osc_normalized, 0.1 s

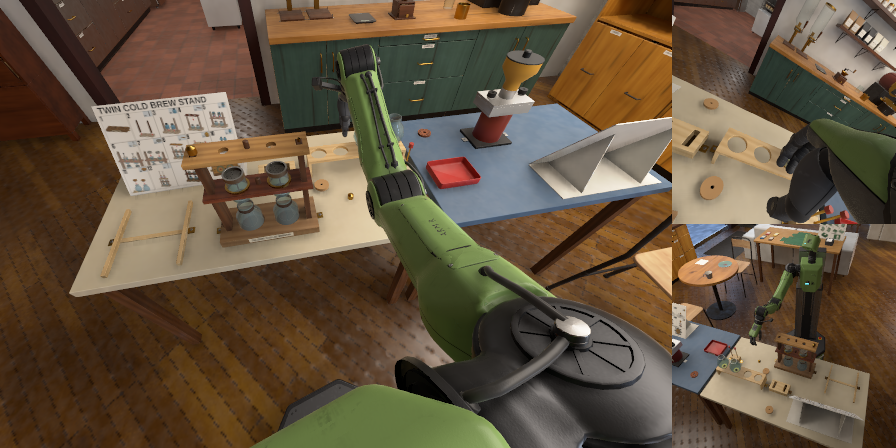R 719 -341 270, 0 2 -100, 89 -45 -1, 38, tips 15 20 125, 24 74 125, 7 73 125, -10 40 66. Base. Head -25 52. Camera 118 -33 685, 56 -26 -79, -42 -91 0

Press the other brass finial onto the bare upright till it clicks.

[-0.001, -0.026, -0.162, 0.000, 0.000, 0.000, 0.19, 0.000, 0.000, 0.000, 0.000, 0.000, 0.000, 0.000, 0.000, 0.000, 0.000, 0.000, 0.000, 0.000, 0.000, 0.000, 0.000, 0.000]
